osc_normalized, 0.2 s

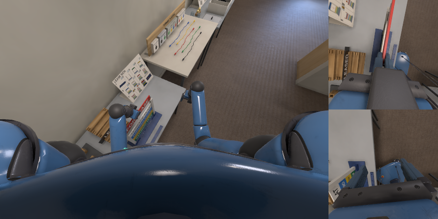R 502 -198 305, 14 2 -99, -35 -93 -7, 94. L 393 166 367, 37 -21 -91, -50 -87 0, 9. Base. Camera 91 -2 1039, 43 -1 -90, -3 -100 0

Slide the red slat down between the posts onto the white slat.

[0.000, 0.000, 0.000, 0.000, 0.000, 0.000, -1.00, 0.001, -0.001, -0.018, 0.013, -0.001, 0.000, 0.99, 0.000, 0.000, 0.000]
